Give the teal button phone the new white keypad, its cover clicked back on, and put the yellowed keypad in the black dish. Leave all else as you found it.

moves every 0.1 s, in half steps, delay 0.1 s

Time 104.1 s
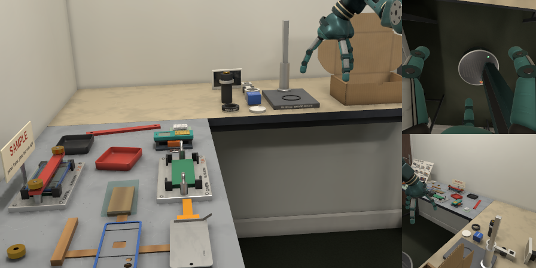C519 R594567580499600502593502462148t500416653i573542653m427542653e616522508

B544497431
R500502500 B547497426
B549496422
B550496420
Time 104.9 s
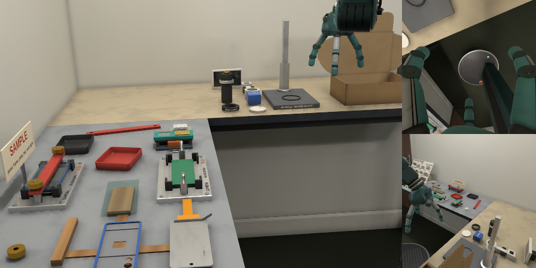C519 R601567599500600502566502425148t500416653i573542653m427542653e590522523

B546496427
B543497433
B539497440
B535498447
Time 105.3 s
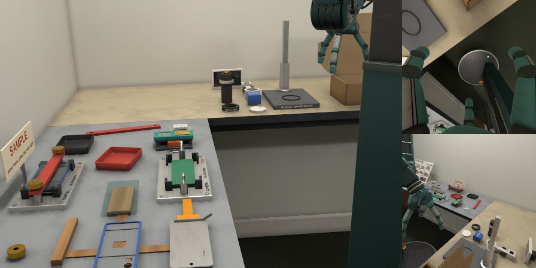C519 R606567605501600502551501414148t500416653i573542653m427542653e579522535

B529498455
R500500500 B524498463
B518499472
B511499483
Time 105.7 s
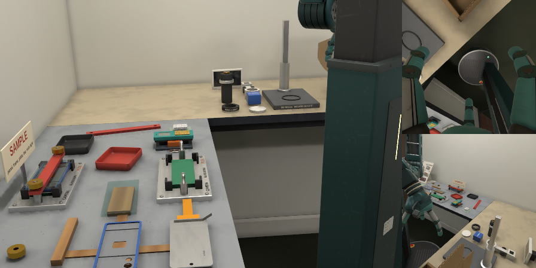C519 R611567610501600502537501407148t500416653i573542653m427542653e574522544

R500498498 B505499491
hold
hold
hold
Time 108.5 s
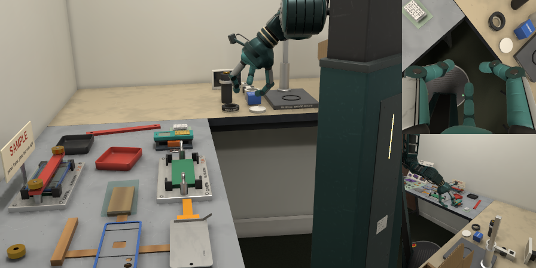C519 R533577579482590540592501540054t500460652i529517651m471517651e553519497

Ri505503501
hold
hold
hold
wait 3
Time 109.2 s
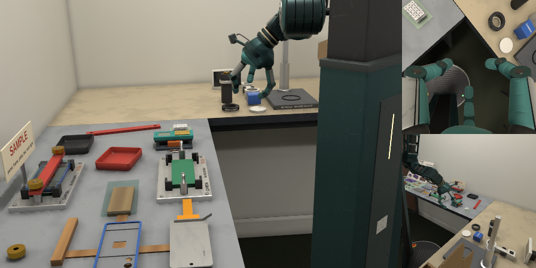C519 R533577579481590540592501540068t500458653i537521652m464521652e553519497

R489504513500492498500
R473508524500484496500
R447508523498470494500
R427508511497456492500
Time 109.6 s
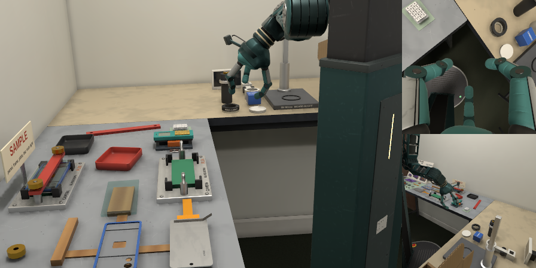C519 R531578581481590539589500545068t500458653i537521652m464521652e556521501

R419504483499448490500
R421500455499444492500
R430500438499442492500
R436502436500442494500
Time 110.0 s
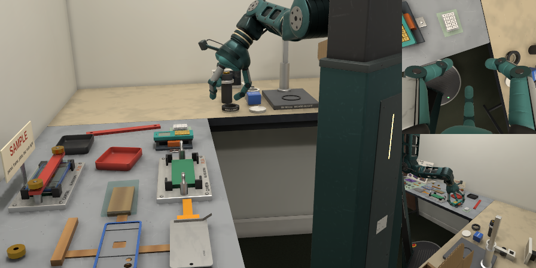C519 R512579577473592529564494577068t500458653i537521652m464521652e563523511

R436504446502442496500
R435506456504442496500
R437508460504442496500
R437508458504442498500
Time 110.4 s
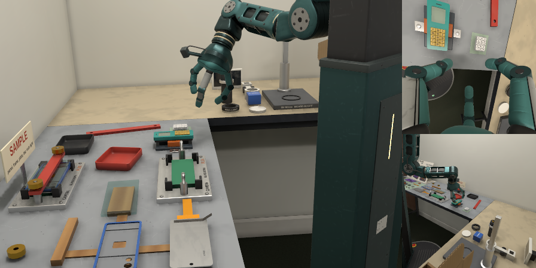C519 R499580565468593519526490596068t500458653i537521652m464521652e564524519

R439506454504444498500
R443506452506444498500
R445506451506444500500
R447508453504444500500
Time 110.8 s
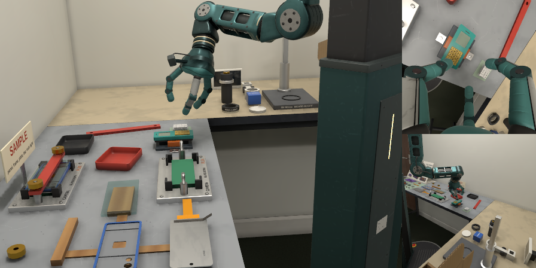C519 R486582555464593508484485598068t500458653i537521652m464521652e558525528

R453506459504452498500
R462504466504462498500
R474504478502474500500
R485502487500484500500
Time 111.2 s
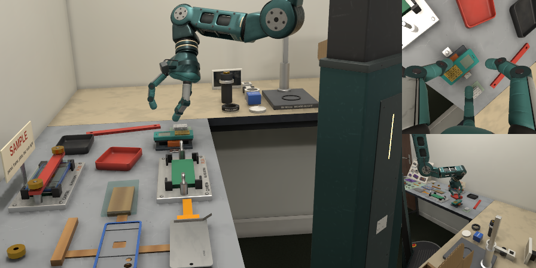C519 R476583546464593499453482586068t500458653i537521652m464521652e549525533

R494500494500492500500
hold
hold
R500514504t500504500i498499500m502499500
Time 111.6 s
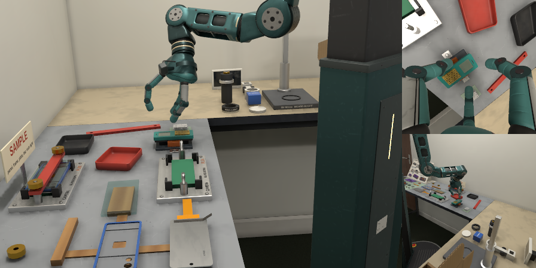C519 R475584545464593497448482584068t500458653i537521652m464521652e546524534

R503530510t500505500i496498500m504497500
R505546514500498500500
R505554516t500504499i496498499m504498499
R503546510t500510497i489493497m511493497
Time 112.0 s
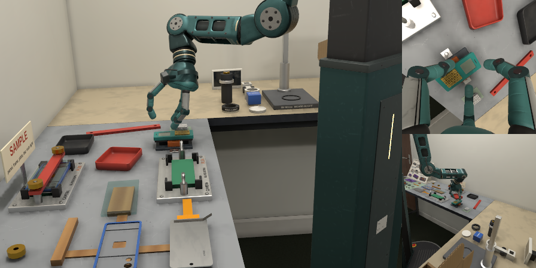C519 R476591547464593497448483583060t500462653i534519652m467519652e546524534

R500530504t500501500i499499500m501500500
R500516502t500498501
R500506500
Rm493504503
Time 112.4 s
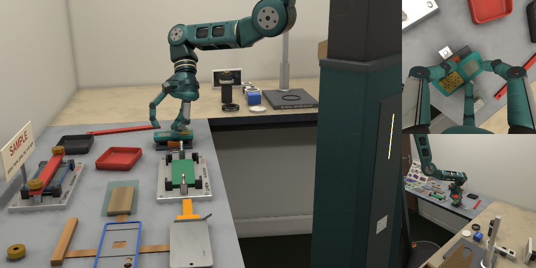C519 R476596548464593497448482583050t500466652i530517652m473515650e544524535

R500506500500500500500t500499500m492504503
Rm491505503
hold
Rt500503500i498499500m496502503
R500508500t500509500i493496500m503498502
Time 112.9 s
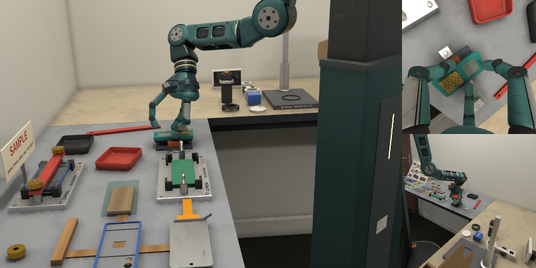C519 R476596548464593498448482583053t500463653i532518652m473515650e544524535

Rt500512500i490494500m507496502
R500508498t500513500i490494500m507496502
Rt500502499m505497501
R498510500t500514494i486492493m512493494
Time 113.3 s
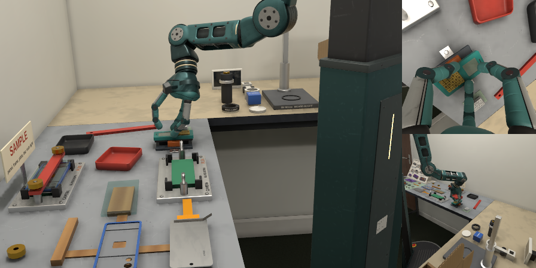C519 R476596548464593497447482583034t500472654i522513652m480512652e544524535

Rt500526486i473484481m526485482
R496506502500500500500t500535479i466480470m533481471
Rt500531481i477487480m523487480
Rt500526483i483490486m518490485
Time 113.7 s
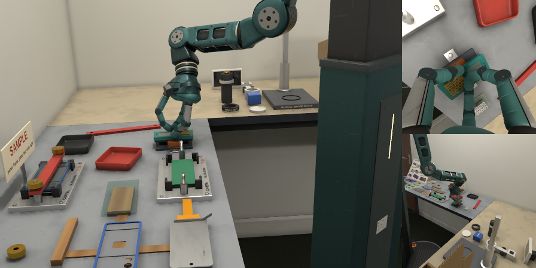C519 R477598546465594495447484583003t500483648i505503642m495503642e545524535

R489496521t500522485i483490487m518490486
Rt500521486
Rm517490486
Rt500520487i485492488m515491487
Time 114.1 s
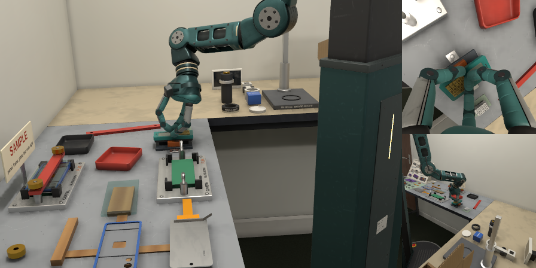C519 R477598545465594495447485583002t500484648i505503642m495503643e545524535

Rt500518490i489494492m511493491
Rt500514492i493496495m507496494
Rt500512493i496498497m504497496
Rt500512493i498499498m503498497
Rt500514492i497498497m504498496
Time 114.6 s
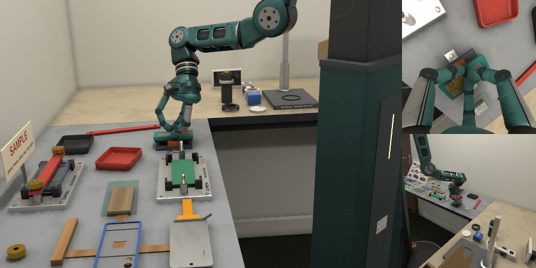C519 R477597546465594495447484583005t500481650i505503643m494504643e544524535

Rt500520488i491495492m510494492
R498502502500500500500t500523486i488493489m512493489 B500500500
Ri489494490m512493490
Rt500519488i490494492m511494491
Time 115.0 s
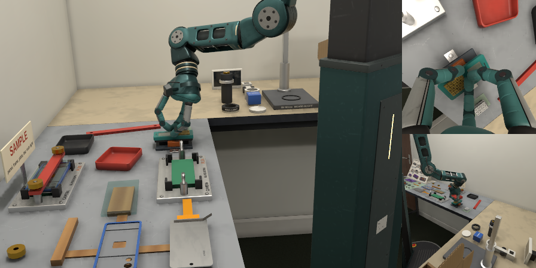C519 R477598545465594495447485583003t500484648i505503641m494504642e544524535

R493494514t500516490i491495493m510494492
hold
Ri492495493m509495492
Rt500515490i494496494m507496493
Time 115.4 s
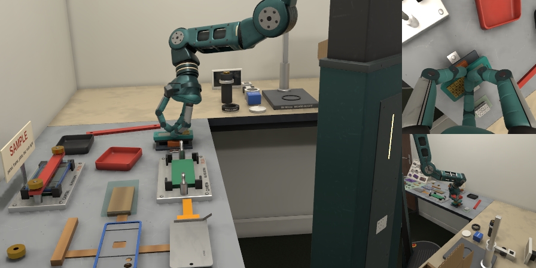C519 R478598545466594494446486583001t500486648i505503641m494503641e545524535

R491494517t500505495i506503502m495503502
R491492519t500488502i523514510m477513510
R491488519t500481504i531518512m469518512
R493486514504500502500t500482503m475514509
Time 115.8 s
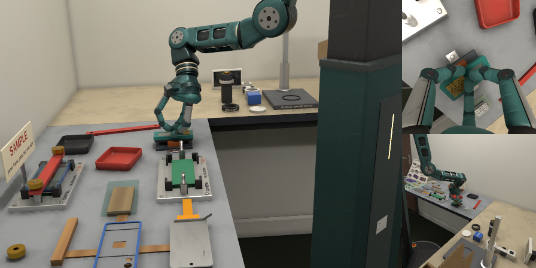C519 R477598546465594495447485583015t500480649i511507643m488507644e544524535

R497488510504500502500i513507503m483510505
R497488508t500496500i503502501
R497488508502502502500m497502501
R497488508i498499500m502499499
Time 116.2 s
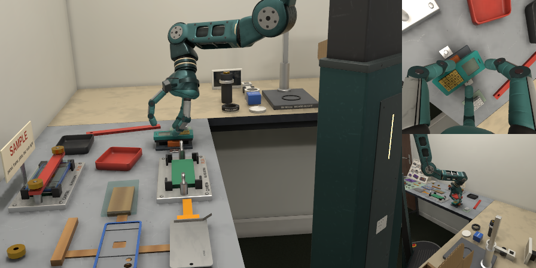C519 R476595549464593497447483583063t500463652i535520652m464521653e544524535

R498490506502500500500i498499500m503498499
R496492504502500500500t500500501i498499500
R498496502m502499500
hold
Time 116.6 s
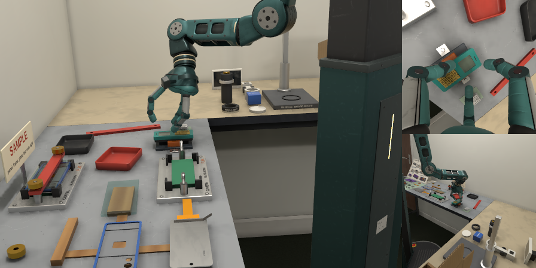C519 R475593550464593498448481583060t500464652i534520652m466520652e544524535

hold
Ri499499500m501499500
hold
Rm501499500
R502502498
R504510494
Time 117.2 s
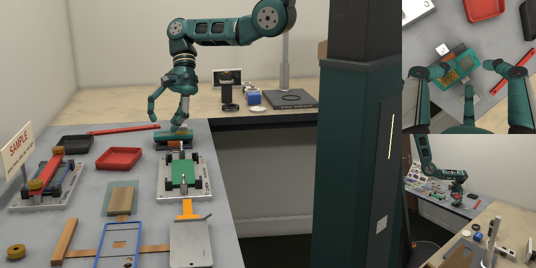C519 R475592550463593498448481583058t500464653i532519652m468519652e544524535

R505518490
R504522494
R500518498
R498510500
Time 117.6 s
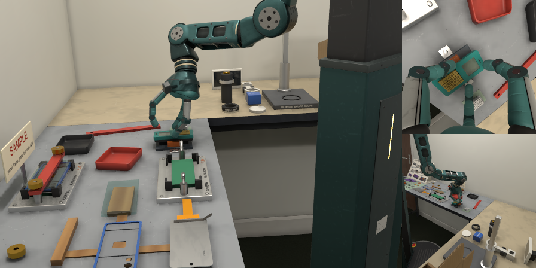C519 R476596549464593498448481583057t500464653i532519652m468519652e545524535

hold
R500502500
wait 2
R500500502498500500500i499499500m501499500
Rt500501500i494497500m506497500
